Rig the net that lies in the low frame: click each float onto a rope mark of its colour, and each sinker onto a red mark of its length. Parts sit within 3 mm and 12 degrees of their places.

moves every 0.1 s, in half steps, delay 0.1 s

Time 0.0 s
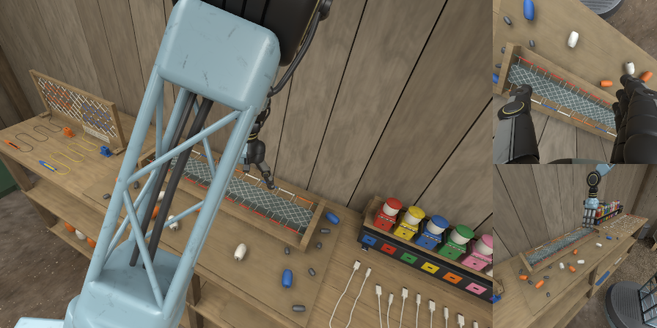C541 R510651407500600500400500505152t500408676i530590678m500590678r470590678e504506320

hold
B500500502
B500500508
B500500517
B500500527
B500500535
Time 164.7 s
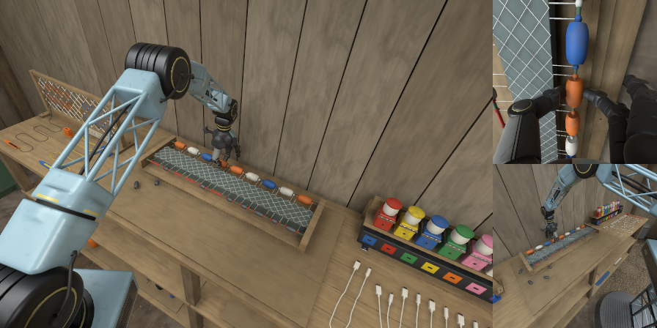C541 R489700490498600497550504587025t500474674i530595676m500523677r470595676e456562405

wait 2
R498496501t500519493m500471487
Rt500500499i500501500m500499500r500501499
R499490503t500499500m500500501
R500484504m500500499
R501470502t500500499m500500499
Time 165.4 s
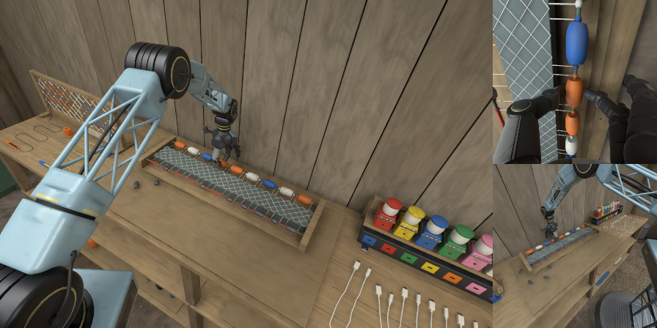C541 R489700490498600497550503587029t500472674i530595676m500525678r470595676e456562405

R497456499500498500500t500499500
R477436503500494500500t500494501i500512494m500508501r500512494
R447428511500490500500t500489502i500519489m500511501r500520489
R408450520500486500500t500486502i500520488m500513501r500520488
R381482528498480501500t500487501i500516489m500512500r500517488
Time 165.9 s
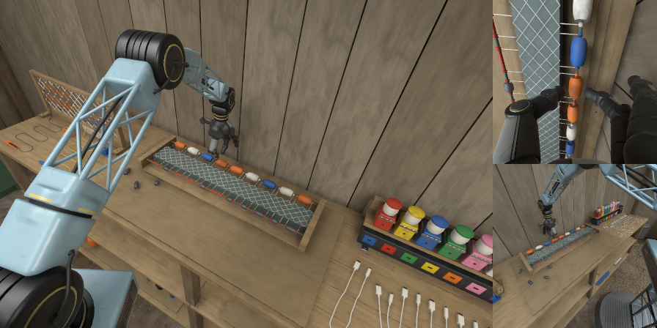C541 R484687491498600498547503588038t500468675i530605671m500530678r470606671e452554402

R369502530497478499500i500512491r500511492
R366502529499478498500t500496500m500505500r500507494
R367498527500478500500i500504496r500503497
R368500528500478500500r500502498
R367502531500478500500r500505496
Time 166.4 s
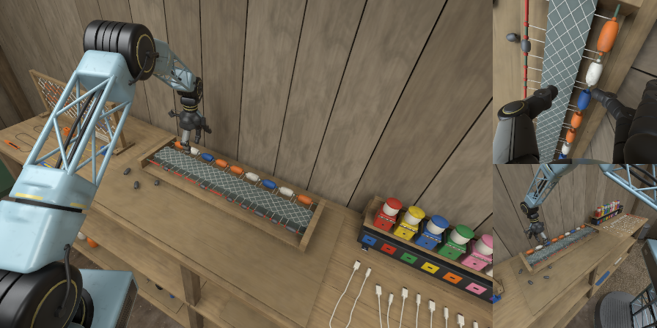C541 R448684499499600497527503596062t500456676i530623658m500541678r470621661e432553405

R364500530500476500500
R366500529501476502500r500503497
R369500530501478502500i500501500
R369502530500478500500
R372508528500478500500
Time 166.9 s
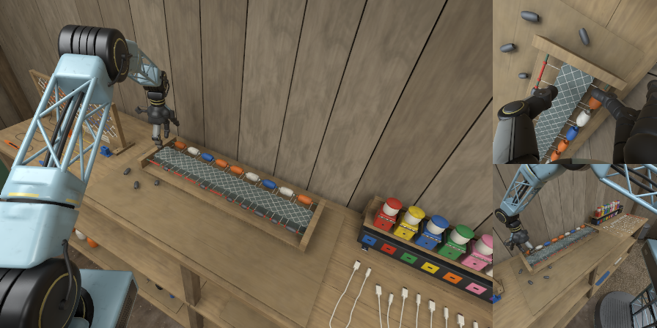C541 R416684506500600497509503600062t500456676i530625657m500542678r470625657e419557408

R398540521500482500500
R432574514501488502500
R465578507
R488558502
R500530500
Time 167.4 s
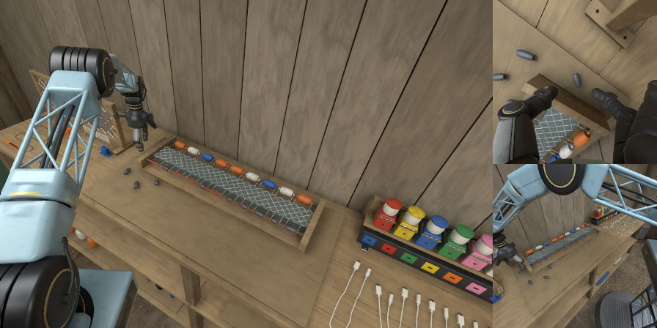C541 R393698511500600496495504600062t500456676i530625657m500542678r470625657e407572414

R502516499
hold
hold
hold
R503500501
hold
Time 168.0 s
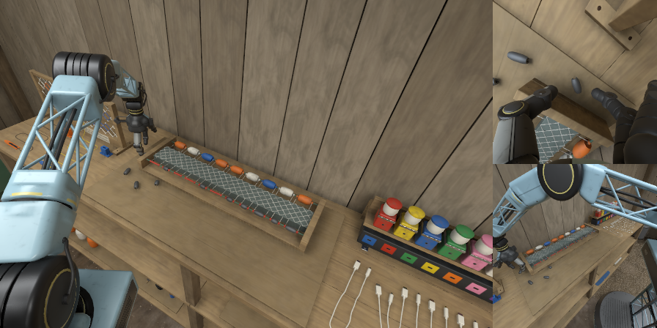C541 R393701511500600497495503600062t500456676i530625657m500542678r470625657e408573414

R503500501
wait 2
R500500500
hold
R500504500t500502500m500498500
R501522502t500505500m500495500
R500542500500498500500t500509500m500492500
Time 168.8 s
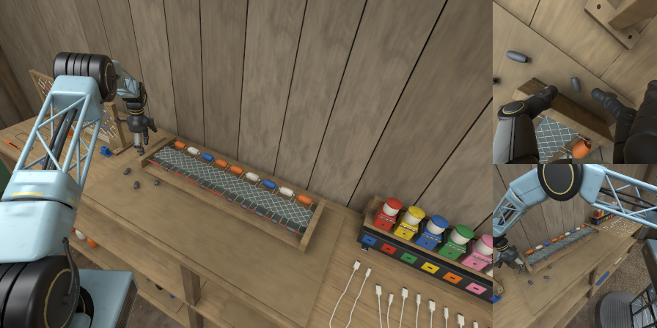C541 R393701511500600497495503600061t500457676i530625657m500541678r470625657e408575415

R500548500t500511500m500489500
R500540500t500512500m500488500
R500524500t500512500m500488500
R500514500t500512500m500488500
Rt500512500m500488500
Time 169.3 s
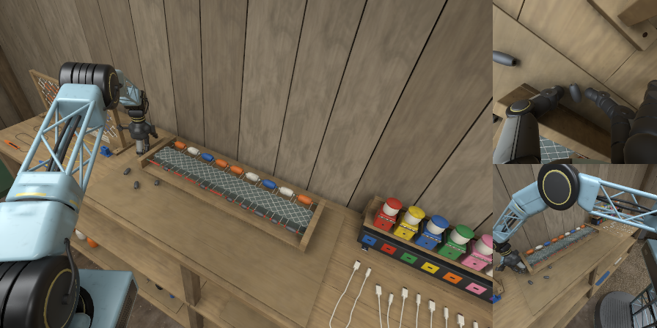C541 R393711512500600497494503600034t500470676i530625657m500527678r470625657e407581416

R501506497t500502499m500497499r500499501
R501506497t500505498i500497502m500493498r500496503
Rt500507497i500493506m500489496r500493506
Rt500509497i500493506m500486496r500493506
Ri500492506m500489496r500492506
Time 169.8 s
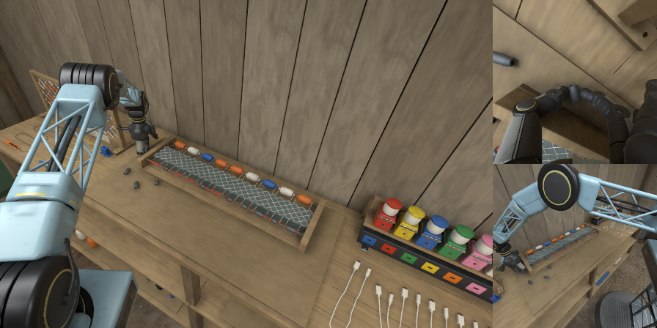C541 R393711512500600497494503600015t500479675i530620661m500518677r470620661e407581416

Ri500492506m500489496r500492506
Ri500492506r500492506
Ri500492505r500492505
Ri500492505r500492505
R500498500i500492505r500492505
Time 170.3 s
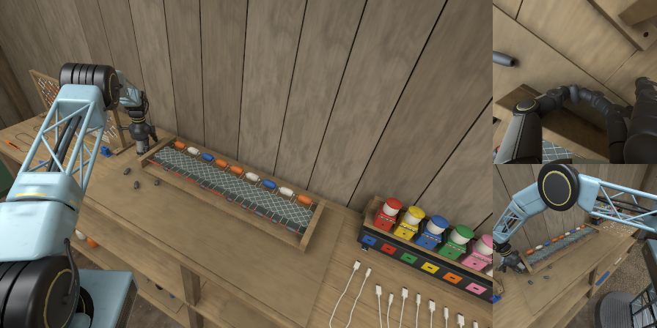C541 R393711512500600497494503600015t500479675i530608670m500517677r470608669e407581416

R500490500i500492505r500492505
R500472500
R500452500
R500422500e509452486
R501400497499498498500e510440481
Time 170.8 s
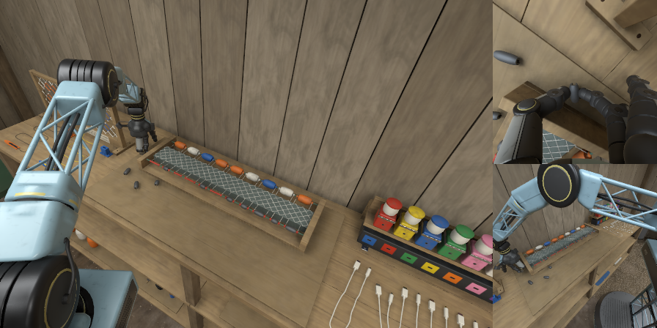C541 R393704512500600497494503600013t500480675i530599675m500516676r470599675e408574414

R506396494499486498500e511436478
R508412489500474500500
R511444487498466501500
R512472484498464501500
R511490483497462499500
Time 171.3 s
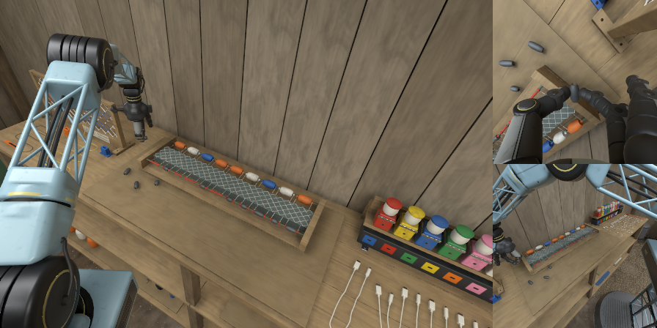C541 R394684510501600497478503598013t500480675i530599675m500516676r470599675e411562410

R511496483499462498500
R511498483500462500500
R512498484500462500500
R512498484500462500500
R512500484500462500500
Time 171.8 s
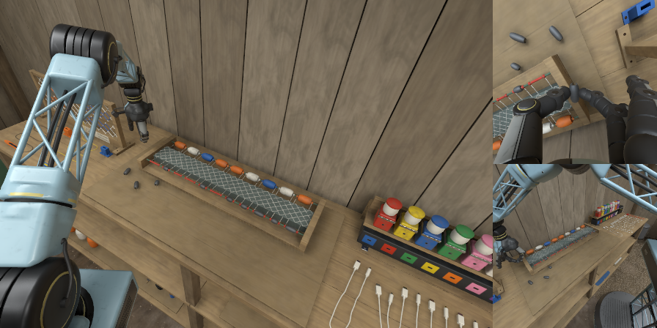C541 R397683506502600497446503584013t500480675i530599675m500516676r470599675e416557408

R511500483500462500500
R512498484500462500500
R512498484500460500500
R512500484498462501500
R511500483500462500500
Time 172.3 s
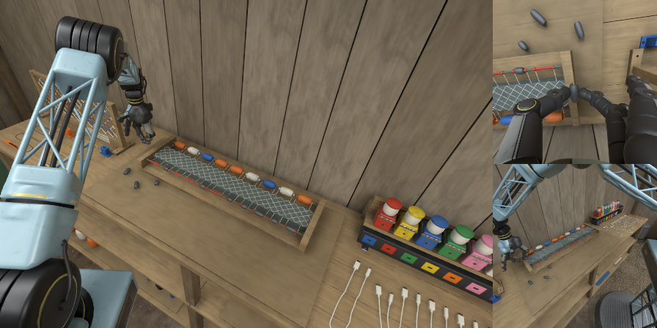C541 R400682502503600498420503560013t500480675i530599675m500516676r470599675e421553406

R512500484500462500500
R511498483500462500500
R514498483499462498500
R511498483500462500500
R509500484500462500500
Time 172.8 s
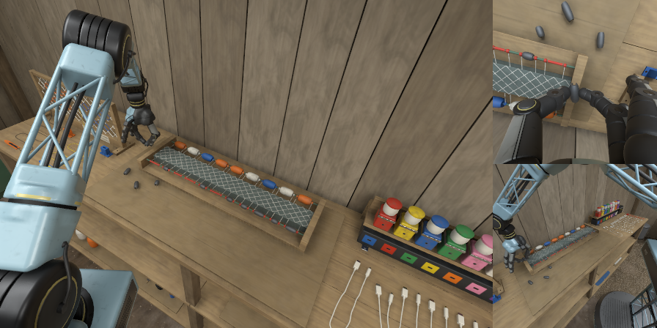C541 R404683497503600499404504529013t500480675i530599675m500516676r470599675e426550404

R512500484500462500500
R514500483500462500500
R513498482500462500500
R512498484500462500500
R510498485500462500500
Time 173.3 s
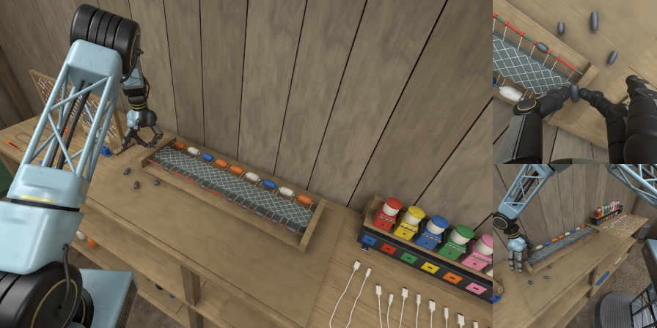C541 R407683492503600501401504490013t500480675i530599675m500516676r470599675e433546401

R512500484500462500500
R513500482500462500500
R513500482500462500500
R511500483498462501500
R512500484498462501500
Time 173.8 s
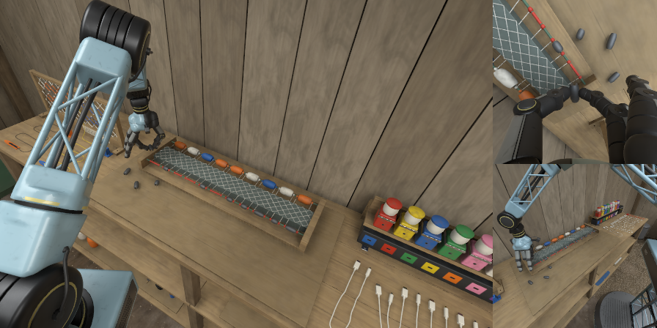C541 R410683488503600502410504457013t500480675i530599675m500516676r470599675e440544399

R512504484500462500500
R512510484500462500500
R511526483500462500500
R511542487500466500500
R507548492500478500500
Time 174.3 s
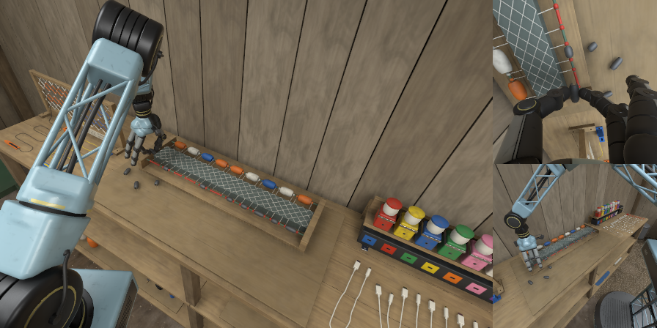C541 R413686484502600502430503428013t500480675i530599675m500516676r470599675e447546398

R502544495500490500500
R499528498
R502514499
hold
hold
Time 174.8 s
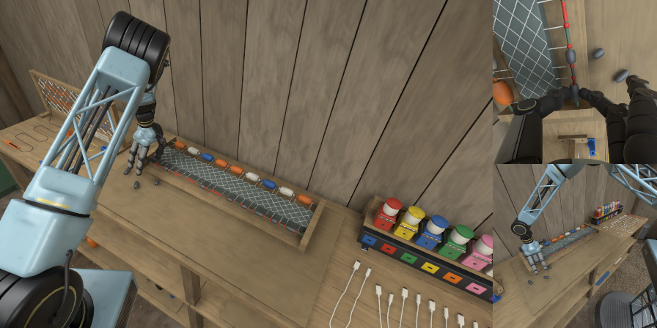C541 R414695483502600502436503423013t500480675i530599675m500516676r470599675e447550401

hold
hold
hold
R497498499
hold
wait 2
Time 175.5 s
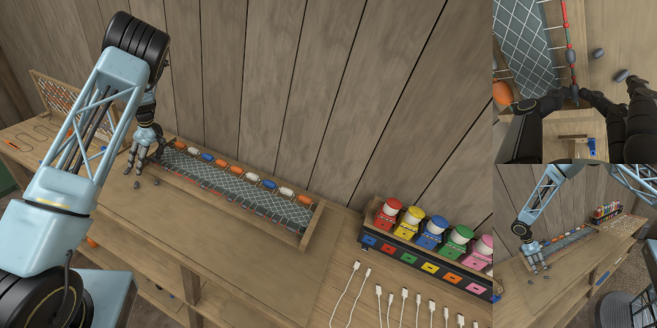C541 R413694483502600503436503423013t500480675i530599675m500516676r470599675e447550401

R499506498500494500500t500511496i500502499m500484494r500501499
R497514499500490500500t500522490i500504498m500468484r500502498
R496522500500492500500t500533482i500503498m500453470
R498524501t500533481m500453468r500498501
R500526500t500527485m500464475r500496502
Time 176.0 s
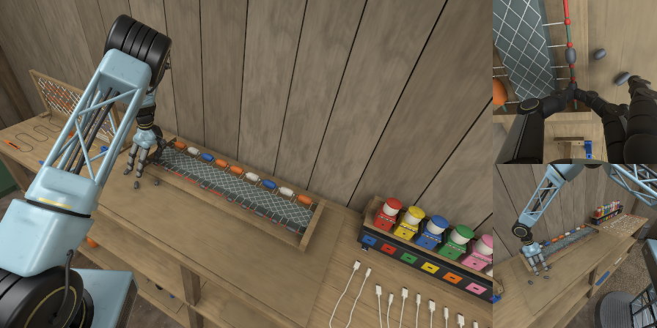C541 R413698483502600503440503420000t500489671i530602673m500505672r470600674e447552402

R500526500t500524488i500497501m500467479r500495502
R500530500t500492505i500523484m500510507r500526482
R501540502t500493504m500508506
R503540501t500501500i500515489m500497500r500519488
Rt500502499i500499500m500494498r500501500
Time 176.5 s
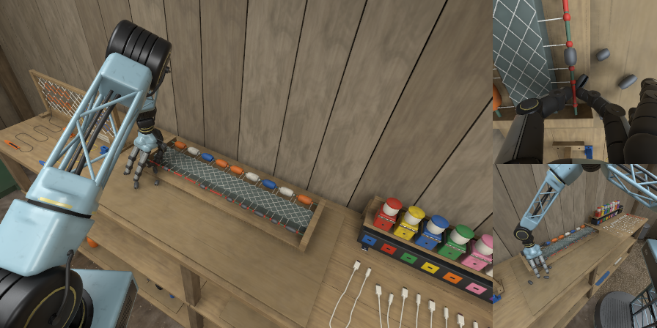C541 R413703483502600503440503420004t500483675i530621660m500511676r470620661e447554403

R504490498t500505498i500494505m500493498r500494505
R503474501t500504499i500494504m500495499
R502476499t500506499i500494505m500494498r500496503
Rt500507498i500492505m500489495r500494504
R498494501i500492505m500487494r500492505
